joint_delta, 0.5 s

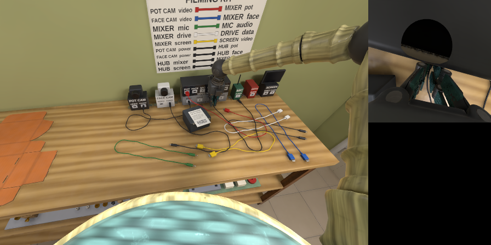R joints 114 27 45 92 -71 -53 41, 840 -134 44, 12 2 -99, 20 -98 1, 12. Torso joints 691. Base. Head 3 48. Camera 129 4 637, 67 3 -75, 5 -100 0

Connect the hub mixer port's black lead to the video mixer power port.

R501500500500501499500535
